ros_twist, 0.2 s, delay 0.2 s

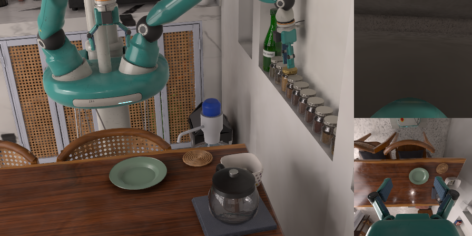R 504 45 1131, 0 0 -100, 0 100 0, 96. L 357 685 966, 0 12 -99, 100 0 0, 36. Camera 1981 87 1633, -88 9 -46, 13 99 -5

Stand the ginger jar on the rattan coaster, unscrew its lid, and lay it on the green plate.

right_twist: {linear: {x: 0.000, y: 0.000, z: 0.000}, angular: {x: 0.00, y: 0.00, z: 0.00}}
right_gripper: {position: 0.096}
left_twist: {linear: {x: 0.000, y: 0.000, z: 0.000}, angular: {x: 0.00, y: 0.00, z: 0.00}}
left_gripper: {position: 0.068}
